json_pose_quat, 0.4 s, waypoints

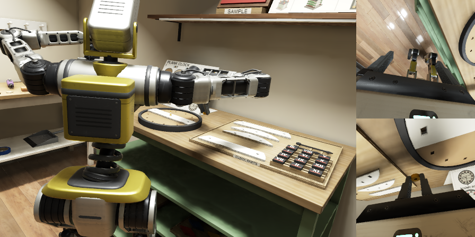R 425 -349 82, 37 -39 -85, 72 69 0, 22. L 360 162 171, 0 0 -100, 0 -100 0, 110. Base. Camera -744 -204 388, 96 -2 -29, 1 -100 8
{"right": {"position": [0.425, -0.349, 0.082], "rotation": [0.256, 0.376, 0.884, -0.110], "gripper": 0.022}, "left": {"position": [0.360, 0.162, 0.171], "rotation": [0.000, -1.000, -0.001, 0.000], "gripper": 0.110}, "base": [0.000, 0.000, 0.000]}

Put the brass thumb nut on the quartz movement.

{"right": {"position": [0.465, -0.232, 0.081], "rotation": [0.263, 0.284, 0.918, -0.082], "gripper": 0.000}}
